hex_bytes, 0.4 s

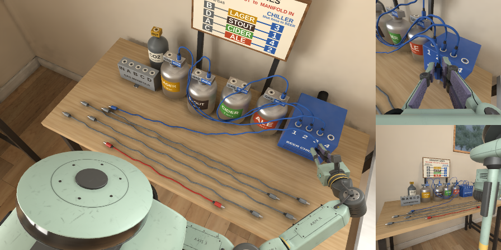R 488 963 476, -5 44 90, 98 -13 12, 15. Base. Camera 1950, 1 85 52, 100 -1 0

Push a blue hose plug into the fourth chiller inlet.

930B1096C396ABCA74FFF800800800
